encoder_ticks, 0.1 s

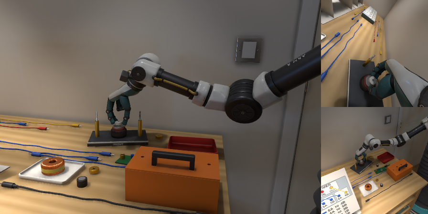R joints 37 36 71 20 -73 17, 568 -552 890, 0 0 -100, 87 -49 0, 28, tips 14 25 125, 24 68 126, 6 68 126, -10 41 61, -22 40 54. Torso joints 322. Base. Camera 454 262 1138, -4 -97 -23, -100 3 3
2468,2462,2860,2279,1219,2246,28,14,25,125,24,68,126,6,68,126,-10,41,61,-22,40,54,322,0,0,2048

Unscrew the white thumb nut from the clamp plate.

2528,2371,2783,2004,1138,2564,29,14,25,125,23,69,126,6,68,126,-10,40,66,-22,40,57,322,0,0,2048
